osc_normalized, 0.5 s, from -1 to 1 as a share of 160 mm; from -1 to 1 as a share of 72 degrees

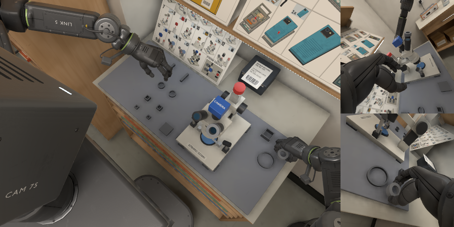R 556 -258 37, 2 -1 -100, 23 97 0, 31, tips 13 15 105, 21 58 105, 5 59 105, -9 34 48, -18 34 43. L 402 189 270, 10 -24 -97, -37 89 -26, 38, tips 13 -14 104, 19 -65 105, 5 -65 105, -9 -34 55, -18 -33 50. Base. Camera 144 -141 883, 28 32 -91, 68 -73 -5

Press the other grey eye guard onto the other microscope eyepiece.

[-0.159, 0.201, 0.626, -0.068, -0.088, 0.199, 0.61, 0.005, 0.048, -0.019, -0.005, -0.019, -0.006, 0.001, -0.020, -0.012, 0.002, 0.006, -0.005, -0.003, 0.006, -0.004, -0.001, -0.002, 0.001, 0.000, 0.000, 0.000, 0.04, 0.000, 0.000, 0.000, 0.000, 0.000, 0.000, 0.000, 0.000, 0.000, 0.000, 0.000, 0.000, 0.000, 0.000, 0.000, 0.000, 0.000, 0.000]
